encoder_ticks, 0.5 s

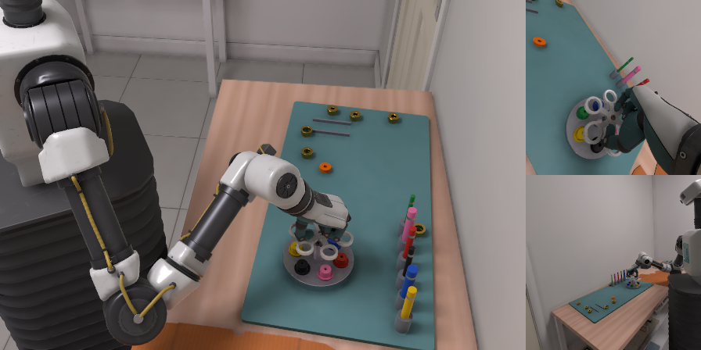R joints 1 39 131 26 -87 29, 424 -337 96, 0 -1 -100, 99 -10 0, 18, tips 17 24 107, 17 68 108, 6 45 63, -10 43 56, -22 42 51. Torso joints 315. Base. Camera 29 -974 970, 28 66 -69, 92 -39 0
2064,2494,3536,2342,1055,2378,18,17,24,107,17,68,108,6,45,63,-10,43,56,-22,42,51,315,0,0,2048

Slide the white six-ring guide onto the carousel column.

2053,2478,3524,2326,1072,2365,2,17,32,104,19,58,104,6,45,64,-10,43,56,-22,42,51,315,0,0,2048
